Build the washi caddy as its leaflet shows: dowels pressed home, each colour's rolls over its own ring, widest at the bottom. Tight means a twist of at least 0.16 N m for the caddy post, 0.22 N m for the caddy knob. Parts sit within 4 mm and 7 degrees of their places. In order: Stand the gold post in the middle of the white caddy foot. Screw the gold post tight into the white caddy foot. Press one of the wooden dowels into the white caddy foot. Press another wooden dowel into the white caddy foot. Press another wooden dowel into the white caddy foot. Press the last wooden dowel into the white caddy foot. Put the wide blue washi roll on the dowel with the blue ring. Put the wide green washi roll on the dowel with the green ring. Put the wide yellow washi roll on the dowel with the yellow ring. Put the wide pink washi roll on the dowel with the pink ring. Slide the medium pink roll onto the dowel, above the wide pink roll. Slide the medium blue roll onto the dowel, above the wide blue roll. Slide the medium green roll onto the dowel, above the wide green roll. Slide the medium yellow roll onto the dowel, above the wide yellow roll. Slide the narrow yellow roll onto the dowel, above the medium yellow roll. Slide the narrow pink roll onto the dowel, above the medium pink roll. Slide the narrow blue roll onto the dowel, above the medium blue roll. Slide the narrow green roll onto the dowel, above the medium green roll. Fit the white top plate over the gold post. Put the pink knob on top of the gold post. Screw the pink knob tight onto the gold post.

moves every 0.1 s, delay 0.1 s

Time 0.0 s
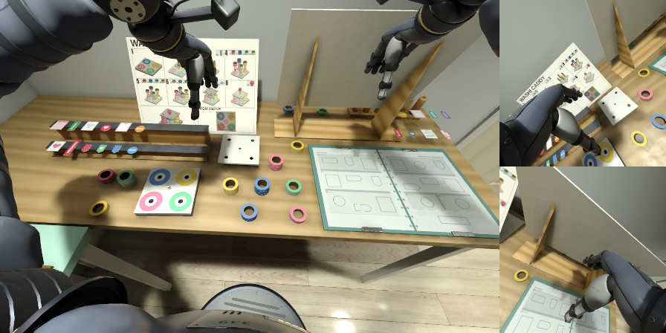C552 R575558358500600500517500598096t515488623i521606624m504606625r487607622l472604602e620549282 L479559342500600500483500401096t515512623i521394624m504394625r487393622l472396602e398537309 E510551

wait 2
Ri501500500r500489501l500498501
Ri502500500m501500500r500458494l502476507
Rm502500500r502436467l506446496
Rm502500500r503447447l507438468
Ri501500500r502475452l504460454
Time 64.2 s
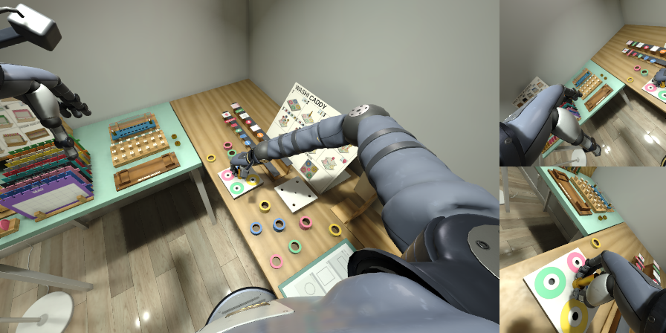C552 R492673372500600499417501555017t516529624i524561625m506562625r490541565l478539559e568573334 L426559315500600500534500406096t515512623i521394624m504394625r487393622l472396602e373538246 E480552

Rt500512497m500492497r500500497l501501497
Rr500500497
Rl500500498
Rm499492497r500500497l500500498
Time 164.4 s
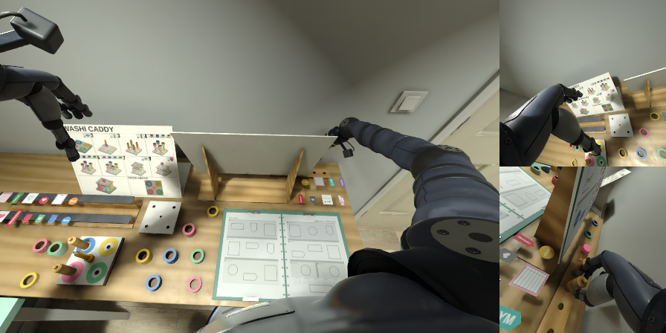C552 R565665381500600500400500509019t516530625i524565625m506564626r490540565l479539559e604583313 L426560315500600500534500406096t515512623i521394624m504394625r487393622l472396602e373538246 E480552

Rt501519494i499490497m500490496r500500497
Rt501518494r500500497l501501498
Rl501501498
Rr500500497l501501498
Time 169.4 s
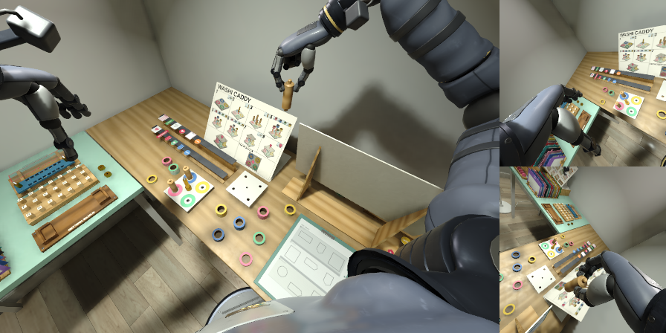C552 R528565363501600500404500529017t515531624i524564625m506563625r490542556l478541551e609551317 L426560315500600500534500406096t515512623i521394624m504394625r487393622l472396602e373538246 E480552

R502500500
hold
hold
hold
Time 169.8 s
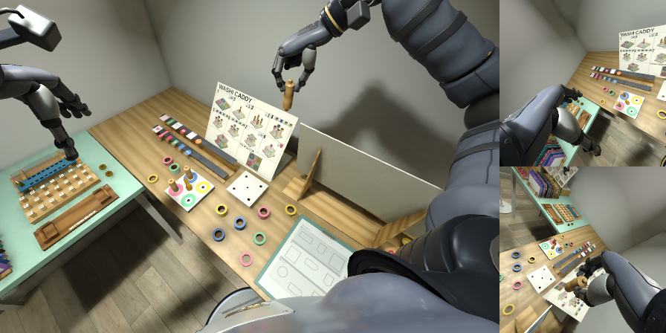C552 R528566363500600500404500529017t515531624i524564625m506563625r490542556l478541551e609551316 L426560315500600500534500406096t515512623i521394624m504394625r487393622l472396602e373538246 E480552

R491504500500504500500
R481511500500510500500
R467520500500517500500
R455526501501522500500
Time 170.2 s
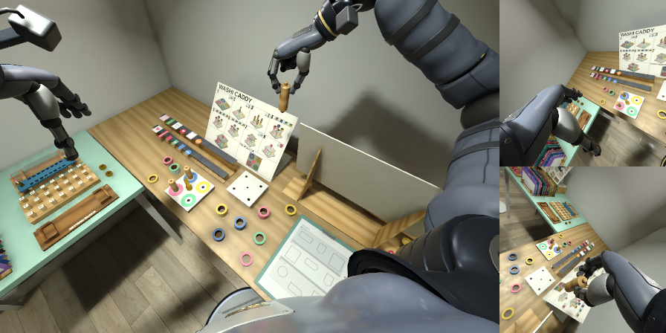C552 R524568363500600500406500535017t515531624i524564625m506563625r490542556l478541551e608552318 L426559315500600500534500406096t515512623i521394624m504394625r487393622l472396602e373538246 E480552

R448531500501525499500t501519493i498490497m500489495
R446534499501526500500t501522493i498489497m500488495
R446535499501525500500t501524491i498487496m499487494
R447537499501525500500t502526490m499486494e451510523
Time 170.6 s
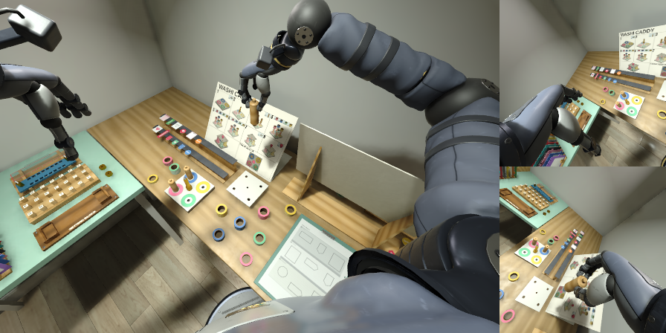C552 R503581363501600500425501566017t515531624i524564625m507563625r490542556l478541551e596555326 L426560315500600500534500406096t515512623i521394624m504394625r487393622l472396602e373538246 E480552

R449539499501524500500e447512520
R451541499501522500500e444515516
R452543498501520500500
R454545497501519500500
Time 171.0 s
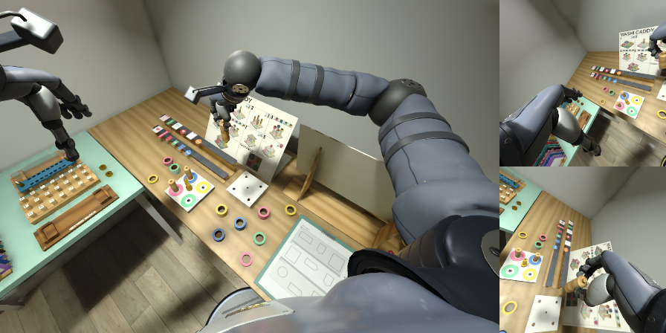C552 R481598363501600500452501588017t515532624i524563625m506563625r490542556l478541551e573560335 L426560315500600500534500406096t515512623i521394624m504394625r487393622l472396602e373538246 E480552

R458548496500517500500
R462550495500514501500
R467550495501511501500e459524492
R473550495501508501500e466522490
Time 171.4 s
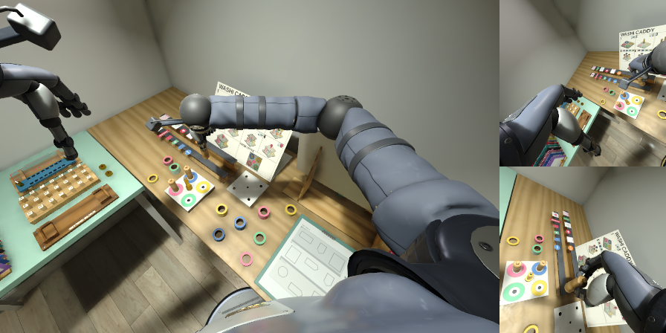C552 R463618361501600499475501597017t515532624i524563625m506563625r490542556l478541551e550571335 L426559315500600500534500406096t515512623i521394624m504394625r487393622l472396602e373538246 E480552

R482543496
R491534497
R497519499
hold
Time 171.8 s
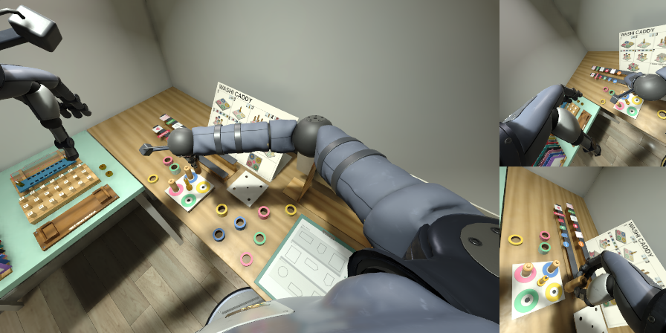C552 R454638359500600500482500598017t515532624i524563625m506563625r490542556l478541551e539580331 L426560315500600500534500406096t515512623i521394624m504394625r487393622l472396602e373538246 E480552

hold
hold
R500513501
R499526502
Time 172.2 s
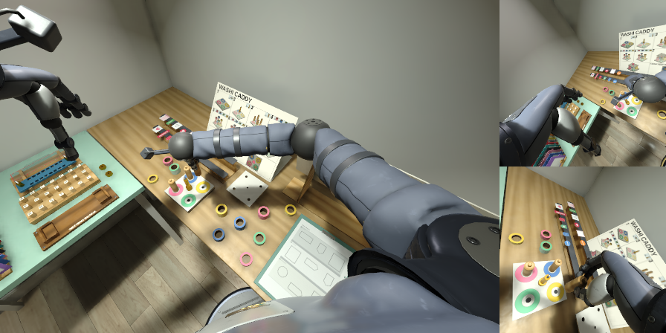C552 R453639359500600500482500598017t515532624i524563625m506563625r490542556l478541551e539582330 L426560315500600500534500406096t515512623i521394624m504394625r487393622l472396602e373538246 E480552

R499534501
R500535500e495514493
R501532499e494512494
R500526500
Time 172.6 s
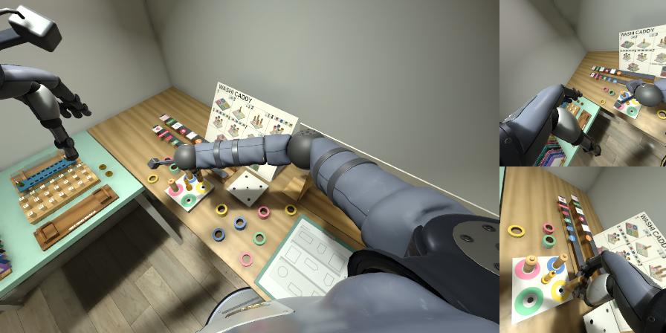C552 R453654360500600500482500598017t515532624i524563625m506563625r490542556l478541551e536588327 L426560315500600500534500406096t515512623i521394624m504394625r487393622l472396602e373538246 E480552

R500515499
hold
hold
R501500500
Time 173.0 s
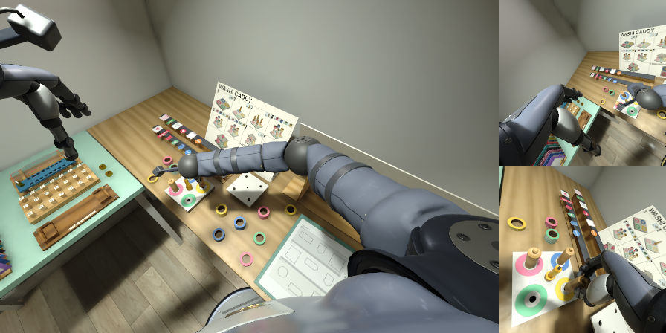C552 R453659360500600500482500598017t515532624i524563625m506563625r490542556l478541551e536590326 L426559315500600500534500406096t515512623i521394624m504394625r487393622l472396602e373538246 E480552

hold
R500502500
R500504500500501500500
R500505500
R500504500
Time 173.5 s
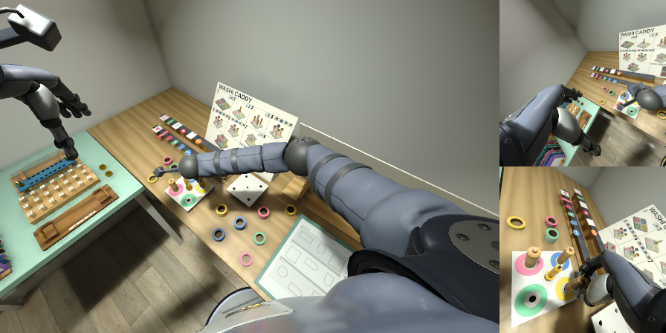C552 R453660360500600500483500599017t515532624i524563625m506563625r490542556l478541551e536590326 L426559315500600500534500406096t515512623i521394624m504394625r487393622l472396602e373538246 E480552

R500504500
R500504500
hold
Rt504525490i497486495
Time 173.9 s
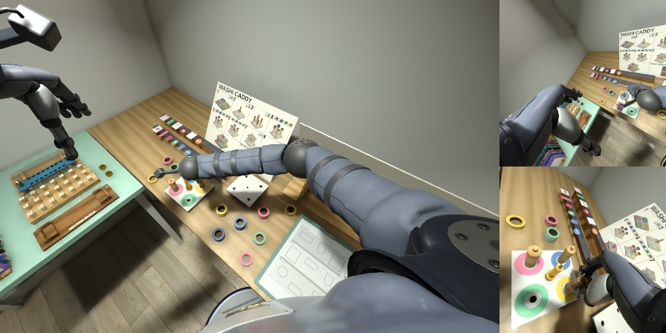C552 R453661360500600500483500599016t515532624i524563625m506563625r490542556l478541551e535591325 L426559315500600500534500406096t515512623i521394624m504394625r487393622l472396602e373538246 E480552

R501503500
hold
hold
R501506499
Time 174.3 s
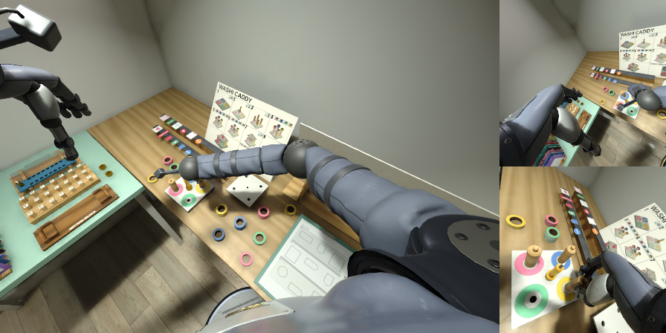C552 R453662360500600500483500599017t516531624i523563625m506563625r490542556l478541551e535591325 L426559315500600500534500406096t515512623i521394624m504394625r487393622l472396602e373538246 E480552

R502510498
R502512498
R502514498t501525490i499487495
hold
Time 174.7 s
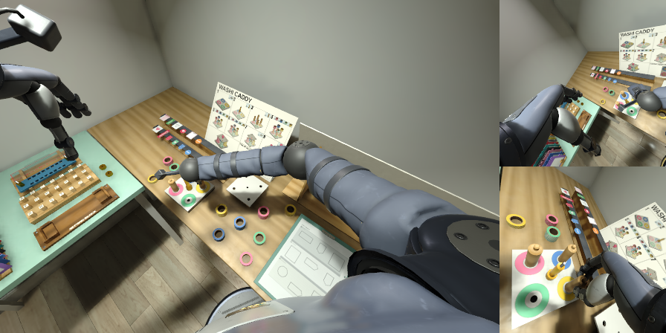C552 R453663360499600501483499599017t516531624i523563625m506562625r490542556l478541551e535592325 L426559316500600500534500406096t515512623i521394624m504394625r487393622l472396602e373538247 E480552

R501510499
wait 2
R501505499
R501502500t500520493i498491497m500491496
R501501500t500507498i499496499m500496498
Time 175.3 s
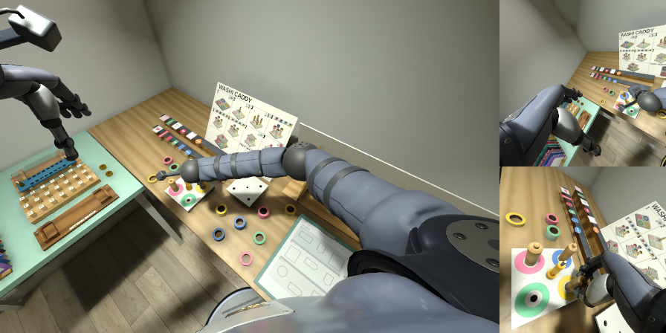C552 R453664360500600501483499599017t516531624i524563624m506562625r490542556l478541551e535592325 L426559315500600500534500406096t515512623i521394624m504394625r487393622l472396602e373538247 E480552

Rt500499500i500501500m500501500
Rt500498500i500502500m500502500
Rt500497500i500503500m500503500
R500501500t500496500i500504500m500504500
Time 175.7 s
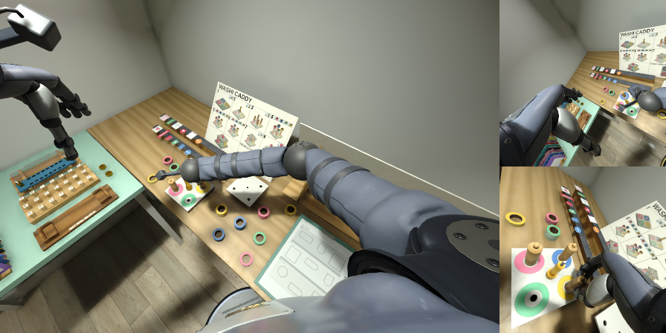C552 R454664360500600500483500599020t516529624i523565625m506564625r490542556l478541551e535592325 L426559315500600500534500406096t515512623i521394624m504394625r487393622l472396602e373538246 E480552

Rt499494500i500507500m500507500r500500503l500499502
Rr500499504l500498505
Ri500502500r500498507l500499504
Ri500499501r500499504
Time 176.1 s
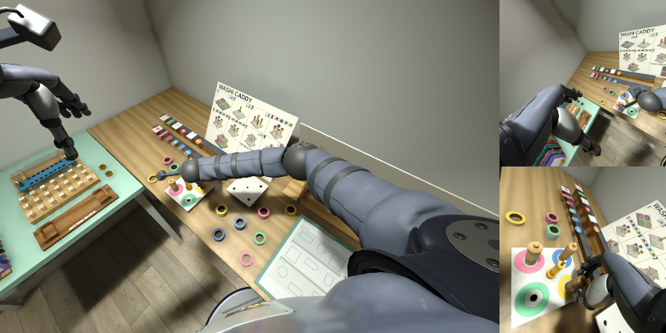C552 R454664359500600500483500599033t516523624i523572625m506571625r490542559l478540554e535592324 L426559315500600500534500406096t515512623i521394624m504394625r487393622l472396602e373538246 E480552

Rr500501503l501499503
Rr500500502
Rr500500502l501499503
hold
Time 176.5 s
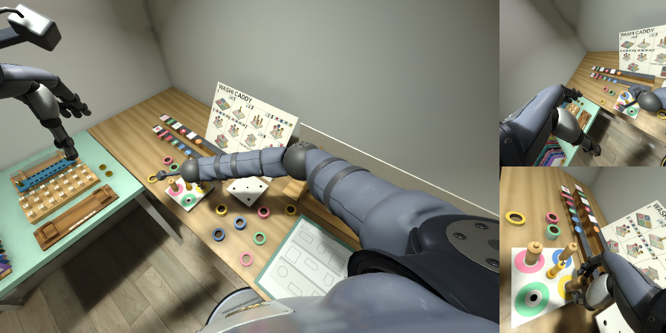C552 R454664360500600500483500599034t515523624i523571626m506571625r490541563l478539557e535592324 L426559315500600500534500406096t515512623i521394624m504394625r487393622l472396602e373538246 E480552

Rr500500502
R500498500l500500501
R500485500500499500500r500499501e503490506
R501469501500498499500m500500501
R503454503501492496500
